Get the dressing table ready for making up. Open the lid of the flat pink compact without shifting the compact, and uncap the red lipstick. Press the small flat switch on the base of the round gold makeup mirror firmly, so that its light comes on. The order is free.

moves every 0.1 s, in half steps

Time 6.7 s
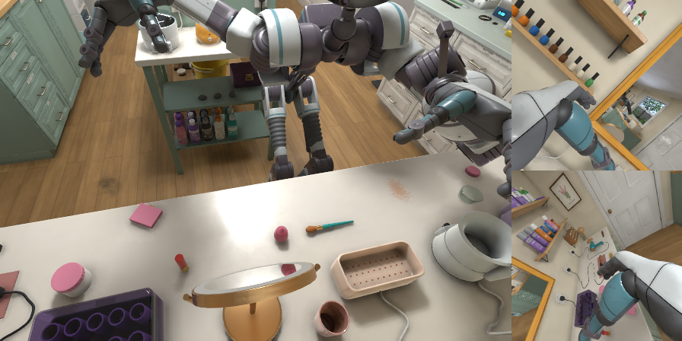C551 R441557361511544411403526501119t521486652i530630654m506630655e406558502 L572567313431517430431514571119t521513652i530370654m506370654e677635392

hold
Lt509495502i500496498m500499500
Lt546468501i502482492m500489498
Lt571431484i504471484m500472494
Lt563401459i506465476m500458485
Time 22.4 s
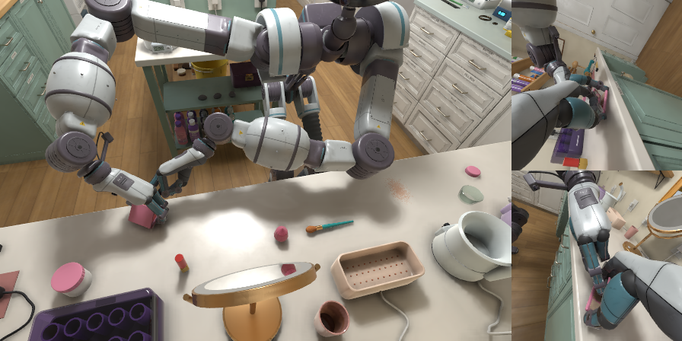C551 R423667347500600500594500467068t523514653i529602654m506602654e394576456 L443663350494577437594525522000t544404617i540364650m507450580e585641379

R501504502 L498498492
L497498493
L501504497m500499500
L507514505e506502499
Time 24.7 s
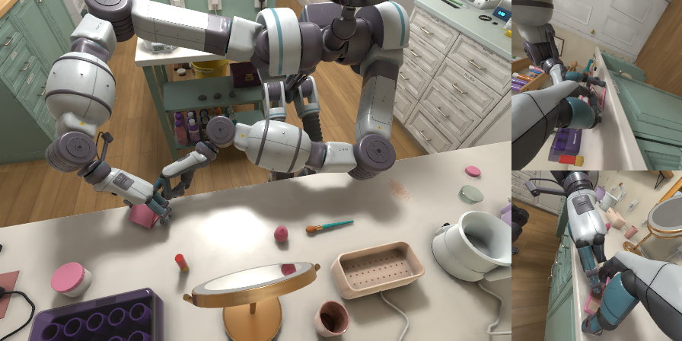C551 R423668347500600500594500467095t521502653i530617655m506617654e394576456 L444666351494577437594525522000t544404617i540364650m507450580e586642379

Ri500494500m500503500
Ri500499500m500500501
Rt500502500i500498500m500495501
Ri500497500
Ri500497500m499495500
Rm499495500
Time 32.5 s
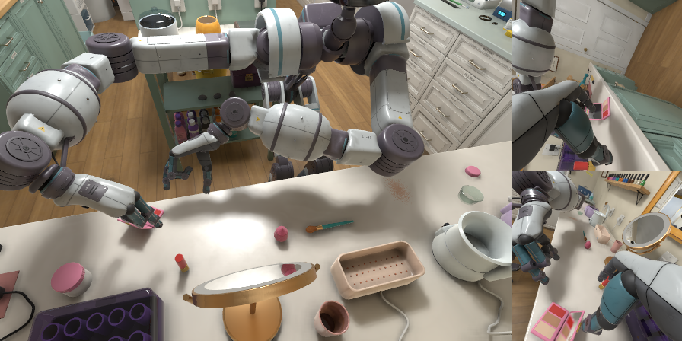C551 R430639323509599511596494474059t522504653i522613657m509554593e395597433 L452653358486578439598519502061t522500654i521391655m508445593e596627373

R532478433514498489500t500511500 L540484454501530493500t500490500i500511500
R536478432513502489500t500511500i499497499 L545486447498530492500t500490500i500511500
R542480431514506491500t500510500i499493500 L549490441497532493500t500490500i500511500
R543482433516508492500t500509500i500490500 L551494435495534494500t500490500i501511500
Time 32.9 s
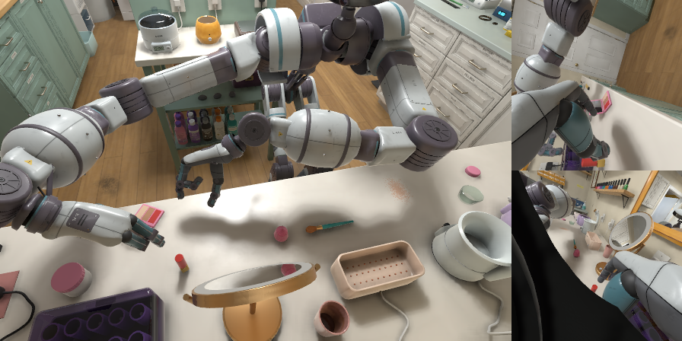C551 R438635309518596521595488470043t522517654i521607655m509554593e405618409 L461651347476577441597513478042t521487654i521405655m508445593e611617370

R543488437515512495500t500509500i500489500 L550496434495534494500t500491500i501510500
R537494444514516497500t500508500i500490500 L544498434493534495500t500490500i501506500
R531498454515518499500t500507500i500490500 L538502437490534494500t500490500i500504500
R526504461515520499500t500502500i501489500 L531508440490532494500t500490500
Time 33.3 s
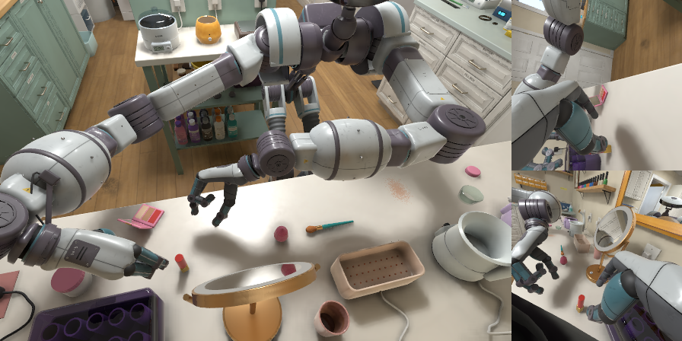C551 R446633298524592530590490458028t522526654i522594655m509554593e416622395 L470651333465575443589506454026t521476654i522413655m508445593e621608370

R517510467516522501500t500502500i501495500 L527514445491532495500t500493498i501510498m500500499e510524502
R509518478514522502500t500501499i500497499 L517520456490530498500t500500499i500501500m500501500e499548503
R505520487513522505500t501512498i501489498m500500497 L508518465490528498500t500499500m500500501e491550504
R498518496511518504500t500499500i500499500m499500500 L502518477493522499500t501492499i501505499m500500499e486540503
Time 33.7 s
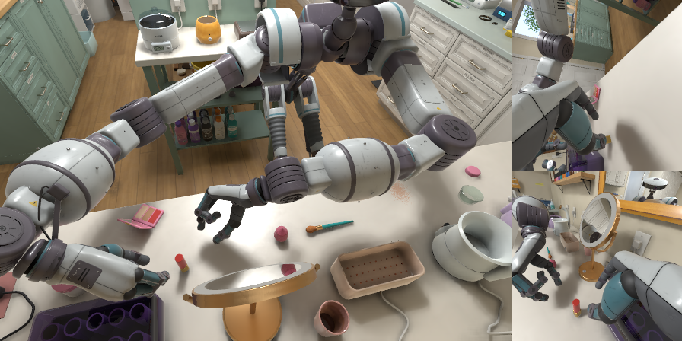C551 R448637294527589536582498443017t522532652i523585654m509554591e418623392 L472654324454572447577502436021t521472653i523415655m508446593e622616370

R496512500508514503500t500507499i501493499m500500499 L497512486494516501500t500501500i500498500m500499500
R496508502t499495501i499504501m500500502 L498508492496508500500t500501500i500498500
Lt499503501i499495501m500500501
R500500500500500500500m500500501
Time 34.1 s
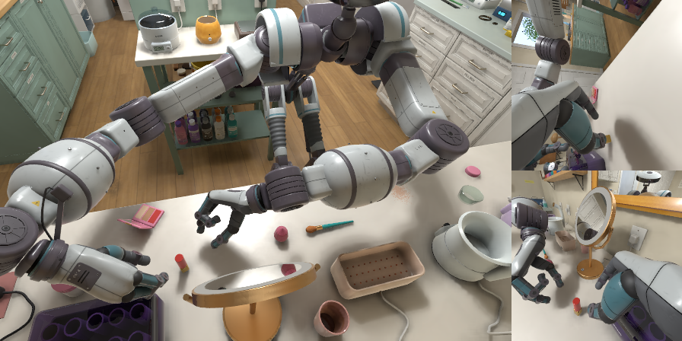C551 R447638294528589537580500439021t521529653i522587655m509554593e417623393 L472656323451570448573500432020t521471653i523414655m508445593e620620371

hold
Rt500501500i500499500 Lt500498500i500501500
R506508508 L494508492
R513518518 L486516480500502500500
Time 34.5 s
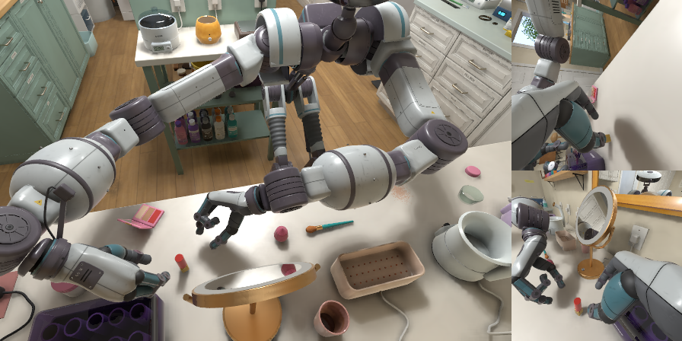C551 R448640295528589537580500440021t521529653i522587655m509554593e416624394 L471657321451570448573500432019t521469653i523415655m508446593e619620371

R516530528i500499500 L475524472500504500500e462500499
R518536533 L468530467500504500500e453494499
R520538532 L468530462499504498500e448508503
R517536525 L470528466500504500500e444520505
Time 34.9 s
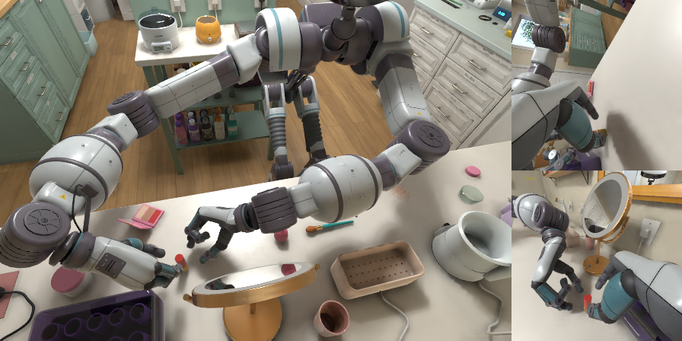C551 R452647302528589537580500440021t521530653i522587655m509554593e411625402 L464663314450571450571500429018t522469653i523415655m508446593e609622371

R513534518 L473520467
R509530514 L475514472
R505526511 L479510479
R504522509 L481506485
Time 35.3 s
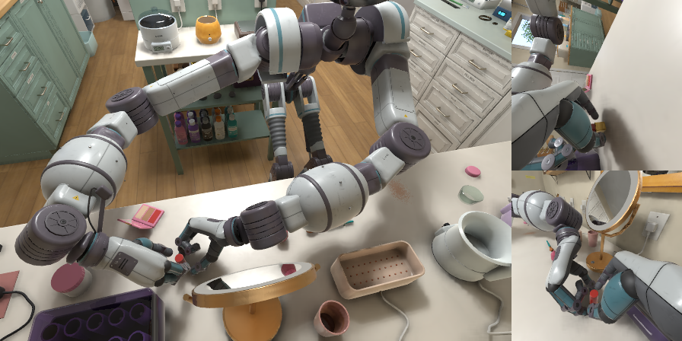C551 R454654305528589537580500440021t521530653i522587655m509554593e408625407 L459666309449571451570501429018t522469653i523415655m508446593e599625373

R505518506 L487504486
R504514505 L490504489
hold
L499500498
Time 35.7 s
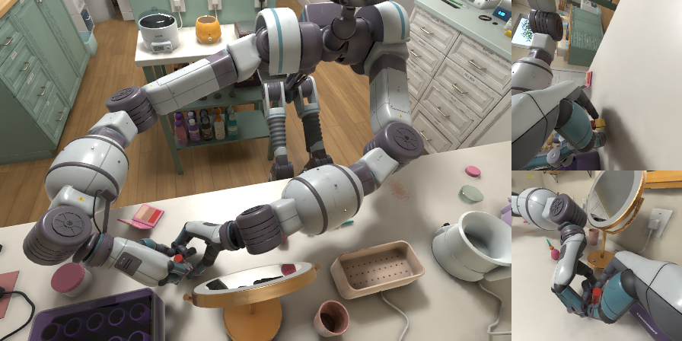C551 R455656306528588537580500440021t521530653i522587655m509554593e408625408 L458666307449570450570500429018t522469653i523415655m508446593e595626373

hold
hold
R501502497t500502500i500498500 L498500501t500499500i500501500
R500502496t500505500i500495500 Lt500496500i500505500
Rt500505500 L498500501t500495500
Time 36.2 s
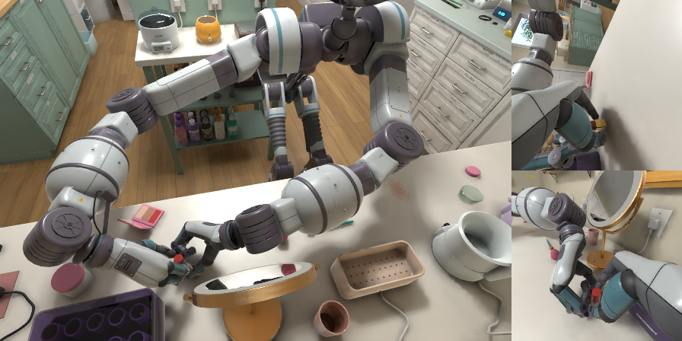C551 R455656305528588537580500440016t521533653i523584655m509554593e408626408 L457666307449570450570500429015t522467653i523418655m508446593e595625373

R499498498t500505500i501495500 Li501505500
Rt500504500i501495500 Lt500496500i501505500
Rt500504500i501495500 Lt500496500i501505500
Rt500504500i500495500 Li500505500
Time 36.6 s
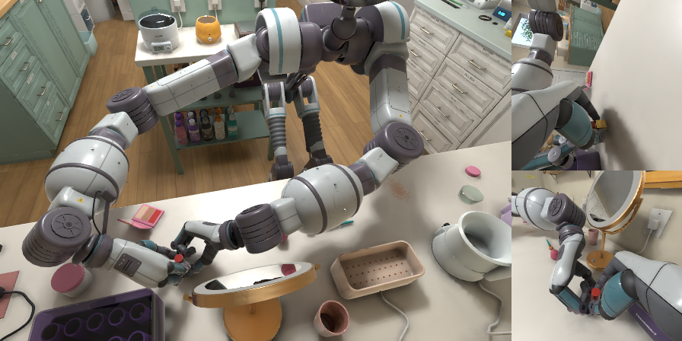C551 R455656305528588537580500440008t521538653i524578655m509554593e408626407 L457666307449570450570500429007t522462653i524423655m508446593e595625373

Rt500504500i500499500 Lt500496500i499500500
Rt500504500 Lt500494498i501507498m500500499
Rt500506498i501492498 Lt502481494i504521493m500500496
Rt502518494i504478493m500500497 Lt503469488i506533486
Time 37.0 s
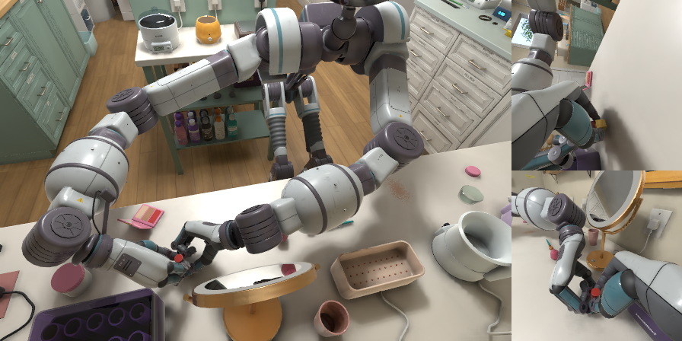C551 R455656305528588537580500440005t521541653i524577655m509554593e408626407 L457666307449570450570500429004t522460653i524425655m508445591e595625373

Rt504530488i506466486m500499496 Lt503466486i506535484m500500496
Rt504535485i506465484 Lt503472489i505530487m500500496
R500500500t504532487i505469486m500500496 Lt502474491i504529488m500500496
Rt505535485i506466484m500500496 Lt502471489i506533486m500500496
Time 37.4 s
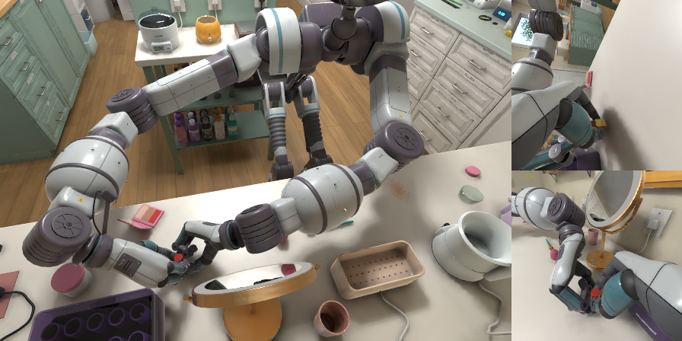C551 R455656305528588537580500439002t521542653i525574655m509554588e408626408 L457666307449570450571500429003t523458652i527425655m509445586e595625373

Rm500500496 Lt502468487i506536483m500500496
Rm500500496 L500504500499502498500m500500496
R499498498m500500496 Lm500500496
R500494500 L500502500t504468486m500500497
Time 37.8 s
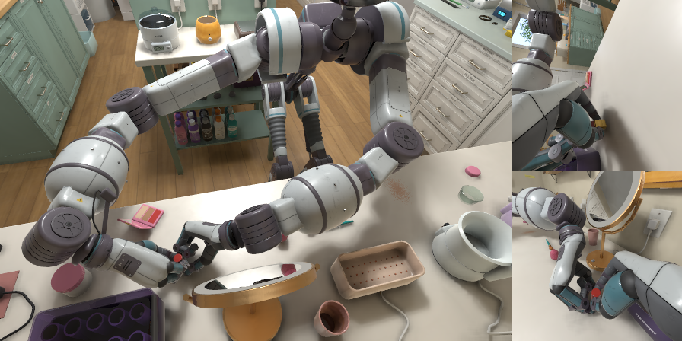C551 R455656305528588537580500439001t519542652i524574654m509554583e408626407 L457666307450570450570500429003t522458652i525425655m509445581e595625373

R500490500m500500496 L500504500m500499497
R500486500
R499482498
R499480498t509534485m500502499 L500508500
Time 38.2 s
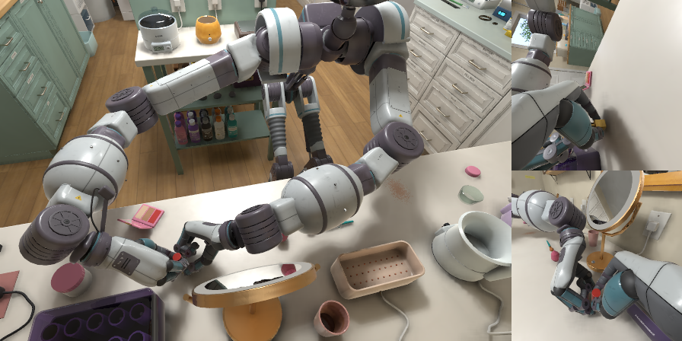C551 R455653305528589537580500439001t517543652i524574654m509554579e408625407 L457666307450570450570500429003t521458652i525425655m509444578e595625373

R500482500 L498506501t504470489i505533485
R500490500 Lt505469488i506534484
R499494498 Lt505468487i506536483
hold
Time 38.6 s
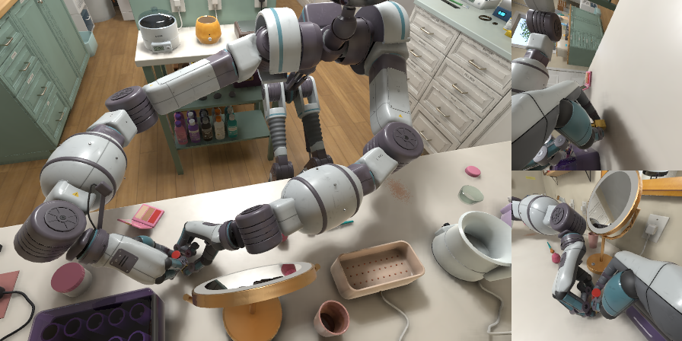C551 R455651305528589537580500439001t518543652i524574654m509556579e408625407 L457667307449570450570500429003t521459652i524425655m509444578e595626373

Rt511533486
hold
R499498498t511530488i506469486 Lt505470488i506533485
R499488498t510525491i505474490 Lt504475491i505527489
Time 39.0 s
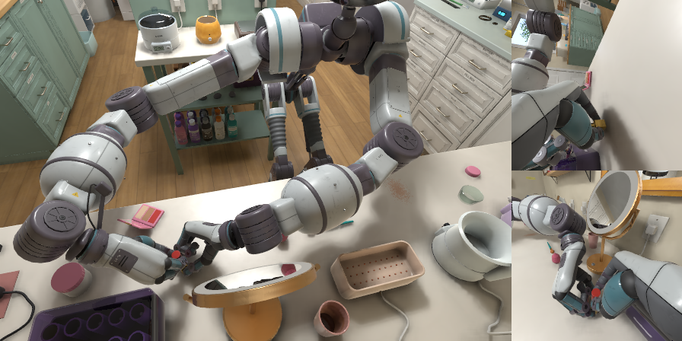C551 R455650305528588537580500440002t519543652i524574654m509556579e408625407 L457666307449570450570500429003t521459652i524425655m509444578e595626373

R500474500t509521493i504478492 Lt504479493i504524491
R500466500t508519494i502480493 Lt504482494i503521492
R498468501t507516495i499481493 L500504500t503484495i502519493
R487472502t507515495i501483494 Lt503485496i502518494
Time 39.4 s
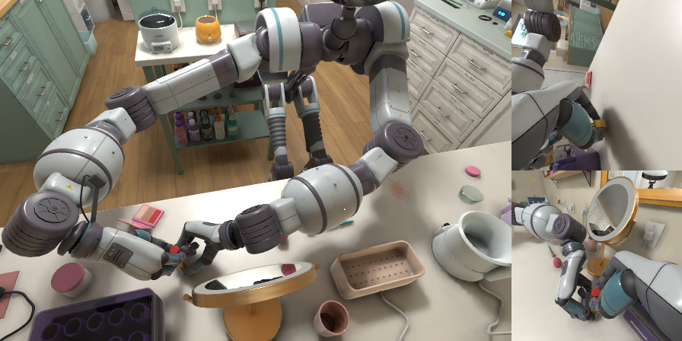C551 R454643305528589537580500440003t522542653i524575655m509556579e408623406 L457667307449570450570500429004t522459652i524425655m509444578e595626373

R474476506t506515496i502484495 Lt503486496i502517494
R459486511t504514496i502485495 Li503516495
R450496515i502486495 Lt502486496i502515495
R448508516 L498506501
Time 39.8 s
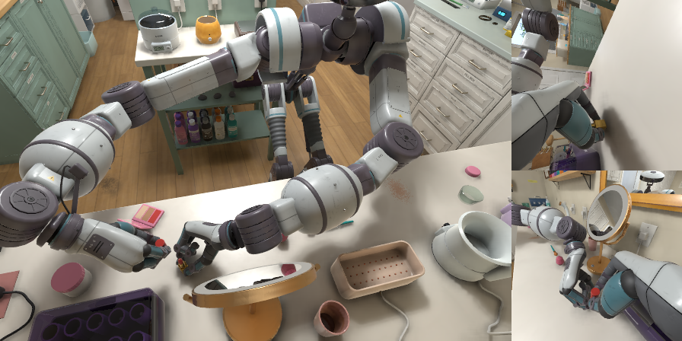C551 R445641308528589537580500439004t524541653i524575655m509556579e407621408 L457667307449570450570500429005t522460653i524425655m509444578e595626373

R452520515t502513496 Lt502487496i502514495
R469534509 L499506498
R484548503 Lt503487497
R496556500i502487496 Li502514496
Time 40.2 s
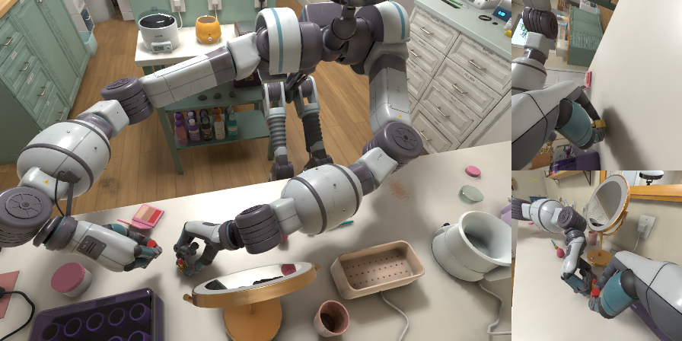C551 R440649310528588537580500439004t523541653i524575655m509556579e405620412 L457667307449570450570500429005t522460653i524425654m509444578e595626373

R499556498 L500506500
R499556498
R499552498
R500540500
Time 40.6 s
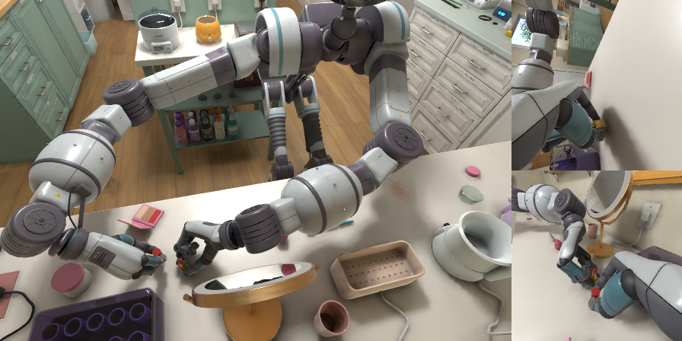C551 R439659310528588537580500440004t523541653i524575655m509556579e405622413 L457667307449570450570500429005t521460653i524425655m509444578e595626373

R500524500
R500514500
R499510498
R499506498
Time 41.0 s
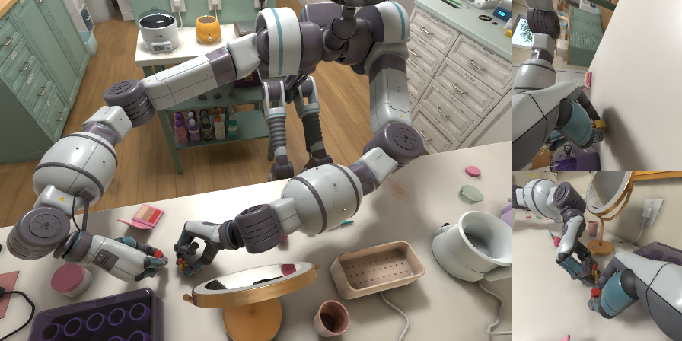C551 R439663310528588537580500440004t523541653i524575655m509556579e405623413 L457667307449570450570500429005t521460653i524425655m509444578e595626373

hold
Rt501512497
hold
L499502498
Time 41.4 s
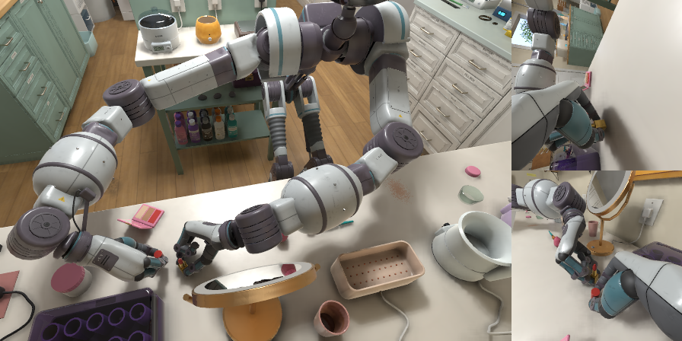C551 R439663310528588537580500440004t523541653i524575655m509556579e405623413 L457667307449570450570500429005t521460653i524425655m509444578e595626373

hold
hold
hold
L500502500
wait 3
L499502498t502488497i502513496
R500504500t501506498i501494498 Lt501494498i501506498
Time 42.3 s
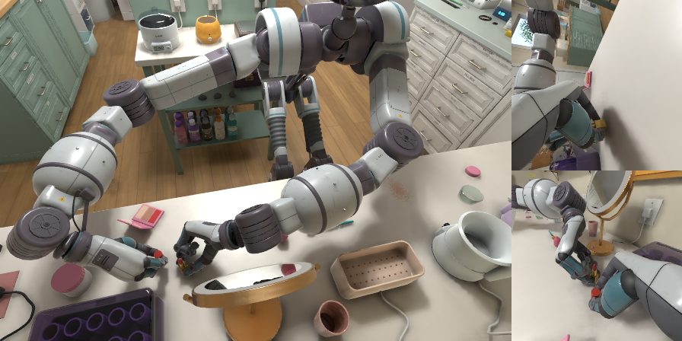C551 R439663310528588537580500440004t522541653i524575655m509556579e405623413 L457666307449570450570500429005t522460653i524425655m509444578e595626373

Rt500499500i500501500 Lt500501500i500501500
Li500499500
Ri500501500
Rt500499500 Lt500501500i500499500
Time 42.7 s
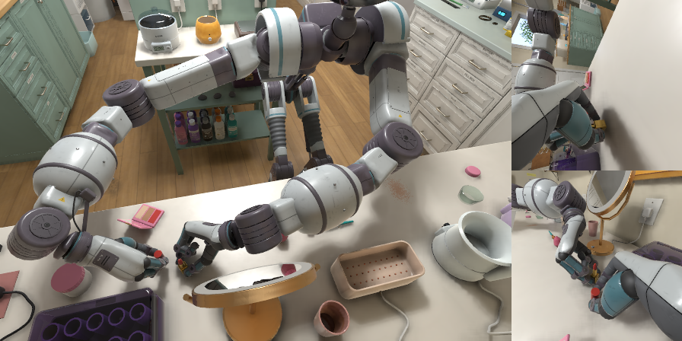C551 R439664310528588537580500440006t522540653i524576655m509556579e405623413 L457667307450570450570500429008t522462653i524423655m509444578e595626373

Rt500498500i500501500 L500500500i500499500
Rt500494500i499506500m500500501 Lt500505500i499494500m500500502
Rt500491500i499509500m500498505 Lt500509500i499491499m500501506
Ri499508500m500499504 Lt500511500i498489500m500501505
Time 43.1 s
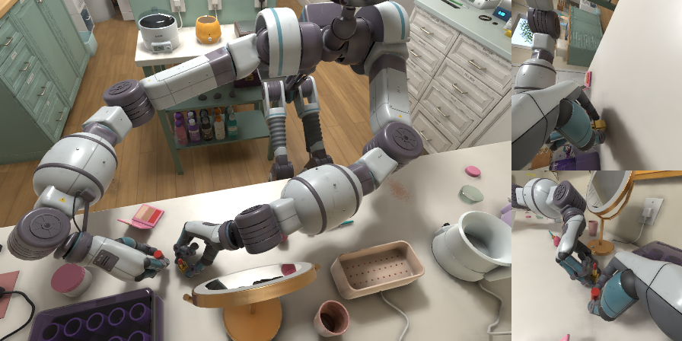C551 R439664310528588537580500440014t522534653i523582655m509555581e405623413 L457667307450570450570500429015t521467653i523418655m509445581e595626373

Rt499496500m500499509 Lt500507500m500501508
Rm500500508 Lm500500505
Rt499499500m500500508 Li500499500m500499505
Rm500500503 Lm500500503
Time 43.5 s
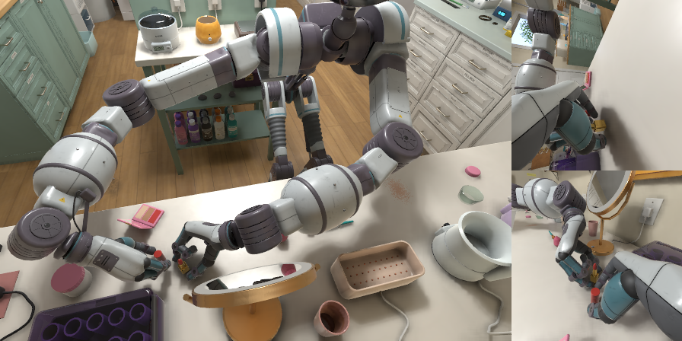C551 R439664310528588537580500440020t522530653i523586655m509554590e405623413 L457667307450570450570500429025t521473653i522411655m509445588e595626373

Rm500500502 Lm500500503
Lm500500503
hold
Rm500500501 Lm500500502
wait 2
R499494498 L502500504
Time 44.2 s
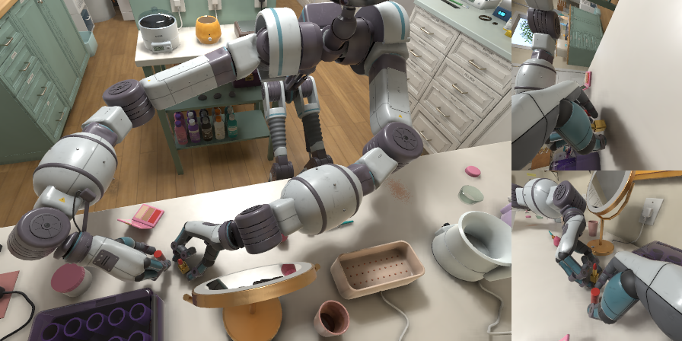C551 R439664310528588537580500440020t521530653i523586655m509554593e405623413 L457667307450570450570500429025t521474653i522411655m509446593e595626373

R498486496 L508500507e516492497
R498474496 L516494515e531478491
R497462495 L524484522e544472490
R495448494 L533476531e556474491
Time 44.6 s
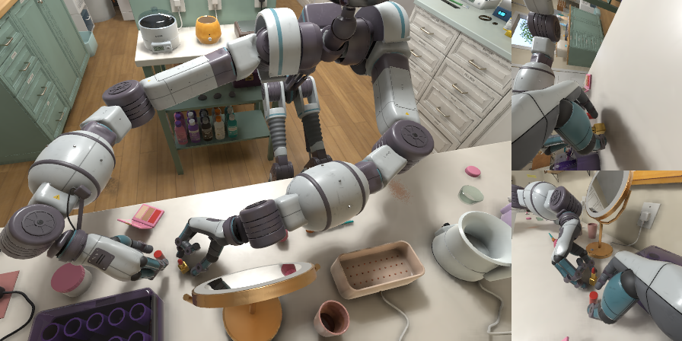C551 R439658309528588537580500440020t521530653i523586655m509554593e405623412 L460665310450570450570499429025t521474653i522411655m509446593e601622372

R495436494 L535464536e561474493
R495440504 L537460526498496496500e554458492
R497452517499500498500 L537460509497488490500e541438493
R507458532 L547464497495480485500e542422495
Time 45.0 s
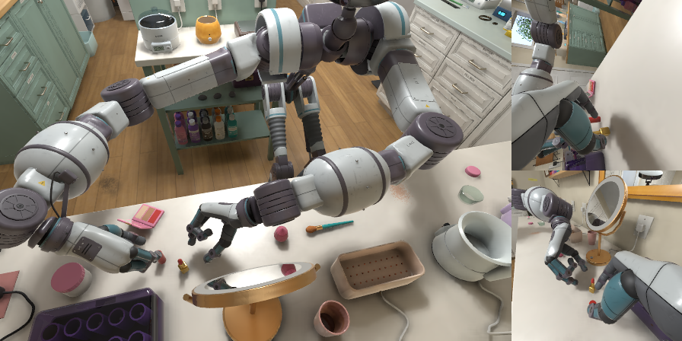C551 R438646310529589537580499439020t521530653i523586655m509554593e405620412 L469657315454571446573496432025t521474653i522411655m509446593e612612370

R520460541499498498500 L566470495492474484500e555416498
R533460546 L585476492490472485500e566444504
R541462544 L594484488491472486500e570474506
R542468542502502499500 L587494487490474489500e563494507
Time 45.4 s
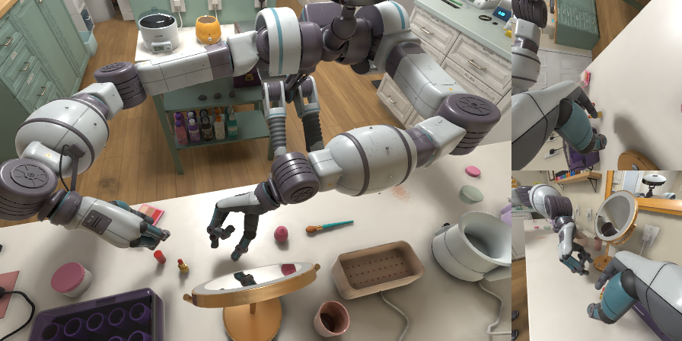C551 R444637319528589536580499440020t521530653i523586655m509554593e399611421 L487652312474571434584483449025t521474653i522411655m509446593e626600370

R540476536 L573504485490474489500e550494507
R530478525502502499500 L553506485491478491500e529480506
R519486517 L535508490493482495500
R511492508500500500500 L517504494496490497500
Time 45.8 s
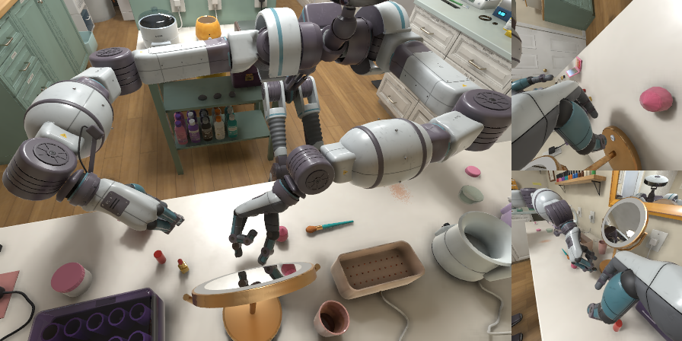C551 R451633325529588537579500439020t521530653i523586655m509554593e397604427 L500653309490567426590475465025t521474653i522411655m509446593e634597371

L505504497499496498500
R500500500
L500500500
hold
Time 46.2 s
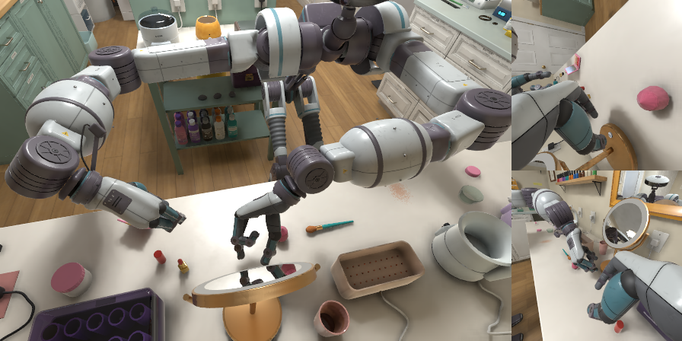C551 R452633326528588537580500439020t521530653i523586655m509554593e397603427 L501653309492567426591474466025t521474653i522411655m509446593e634597372

hold
Lt501499500i500499500
Lt522490500i500490501m499500510
Lt552466490i501455494m498485540
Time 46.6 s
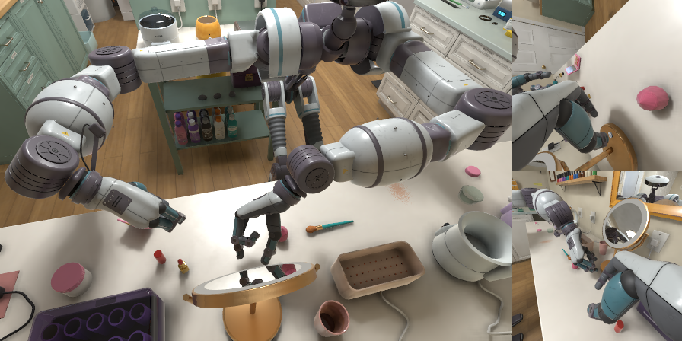C551 R452633326528588537580500439020t521530653i523586655m509554593e397603427 L501653309491567426591474466023t534469654i522404656m508446599e634597372

Lt563442470i509433481m496430561
Lt542426451i512434471m497378530
Lt503429447i511459474m500383491
Lt484453464i508481485
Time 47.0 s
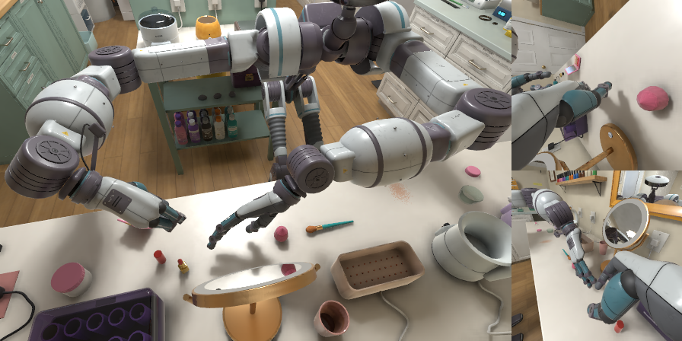C551 R452633326528588537580500439020t521530653i523586655m509554593e397604427 L501653309491567426591474466039t587385600i534330627m505322637e634597372

Lt492481482i504495495m501482487
Lt495499500i497515513m500508506
Lt496518513i489552531m499556526
Lt484536518i490591530m500610504
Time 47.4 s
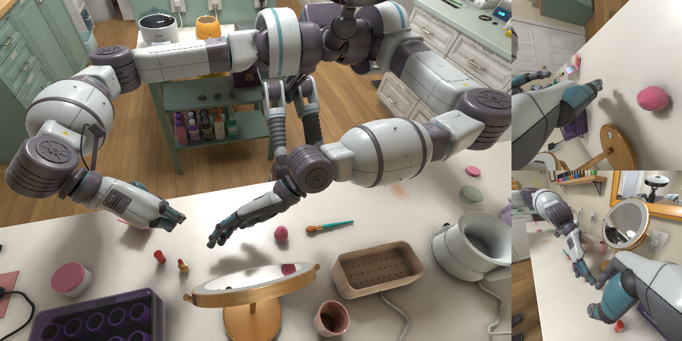C551 R452633326528588537580500439020t521530653i523586655m509554593e397604427 L501653309491567426591474466010t574385602i528359648m505350651e634597372

Lt470550510i494588515m502613458
Lt460551495i500563499m503571439
Lt470537492i501528495
Lt483519495i501512497
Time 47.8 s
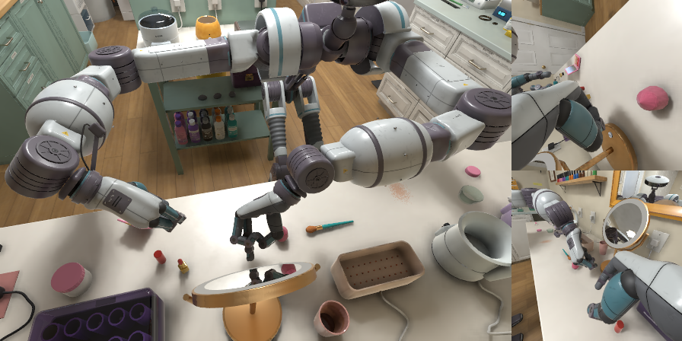C551 R452632326528588537580500439020t521530653i523586655m509554593e397604427 L501653309491567426591474466000t536443604i525435655m508445595e634597372

Lt493504496i501505499m501501496
L498502496t498502498i500502499
L498506483t498501498i500504499
L500510467
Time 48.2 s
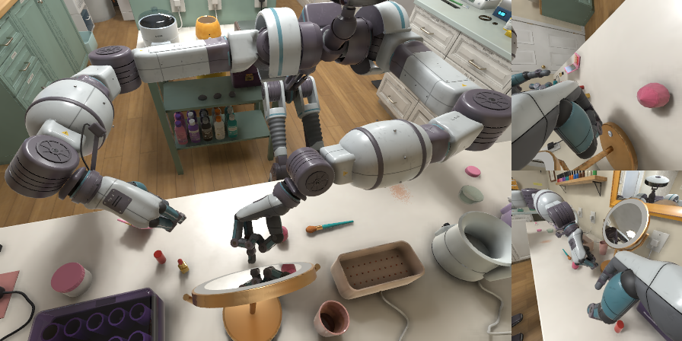C551 R452632326528589537580500439020t521530653i523586655m509554593e397603427 L500654306492567426591474466000t531446601i526439654m509446593e634597371

L499514452
L496520446t499499499
L497524453
L499526465e486532498
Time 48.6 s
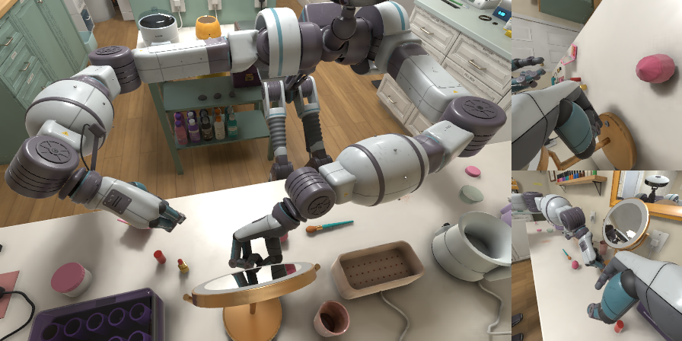C551 R452633326528589537580500439020t521530653i523586655m509554593e397603427 L500658297492567426591474466000t530445600i526440654m509446593e629602371

L499520480e490536498
L500514491e496532500
Le497518499
hold
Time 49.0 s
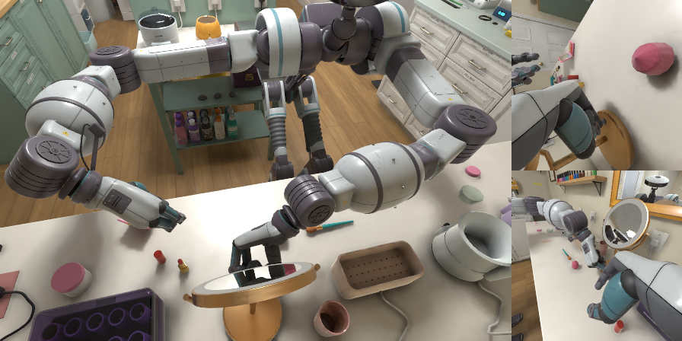C551 R452633326528588537580500439020t521530653i523586655m509554593e397604427 L500661294491567426591474466000t530445600i526440654m509446593e628608370

R500500500
L500500500
hold
L500504500
L500506500
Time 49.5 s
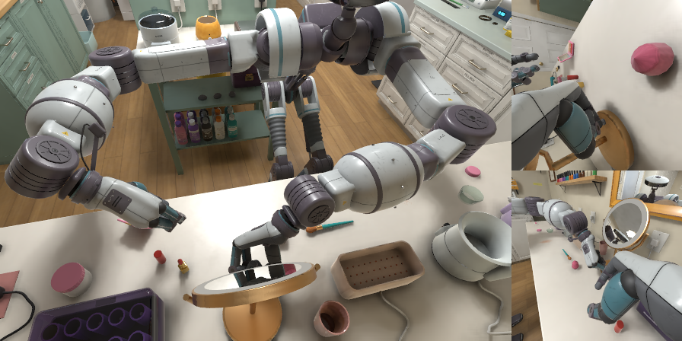C551 R452632326528588537580500439020t521530653i523586655m509554593e397604427 L500661294491567426591474466000t530445600i526440654m509446593e628609370

L500508500
L500506500
L500506500
L500506500
